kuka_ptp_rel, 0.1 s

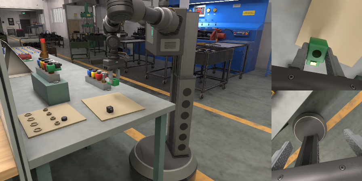R joints 127 33 -86 142 -78 38 -156, 335 -194 1163, 0 0 -100, 0 -100 0, 110. L joints 106 44 -117 136 -71 -3 -53, 382 283 951, 0 0 -100, 79 61 0, 35. Torso joints 762. Base. Camera 394 1306 1253, -12 -94 -33, -99 13 0

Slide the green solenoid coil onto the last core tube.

R: PTP_REL {A1 -0.04, A2 0.01, A3 0.00, A4 0.06, A5 0.02, A6 -0.05, A7 0.05}
L: PTP_REL {A1 0.01, A2 -2.55, A3 1.08, A4 -1.24, A5 0.08, A6 1.09, A7 -7.78}
L: GRIP(0.0)
